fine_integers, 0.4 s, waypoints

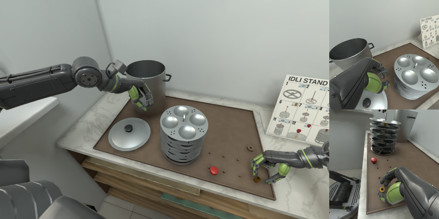R 433 -216 908, -44 18 -88, 37 93 0, 24, tips 15 27 125, 23 66 125, 6 66 125, -10 40 66, -22 39 59. L 432 251 1098, -1 -49 -87, -100 1 0, 12, tips 15 -33 125, 24 -60 125, 6 -60 125, -10 -40 66, -22 -39 59. Base. Camera 99 34 1441, 67 29 -68, 40 -92 0
43281,-21594,90758,-5037,-26016,-1282,2408,1493,2708,12451,2323,6604,12534,610,6627,12541,-976,4047,6588,-2163,3944,5917,43247,25056,109834,19245,-19341,5042,1228,1521,-3295,12484,2371,-6035,12532,597,-6010,12546,-987,-4013,6584,-2172,-3945,5917,0,0,0

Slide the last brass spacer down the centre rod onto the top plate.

43459,-21551,88897,-5032,-26029,-1285,696,1503,3679,12456,2382,5974,12548,609,5715,12549,-977,4047,6600,-2137,3949,5903,43262,25057,109823,19243,-19338,5040,1280,1537,-3300,12485,2372,-6047,12536,595,-6006,12543,-991,-4023,6532,-2146,-3900,5918,4,-14,2
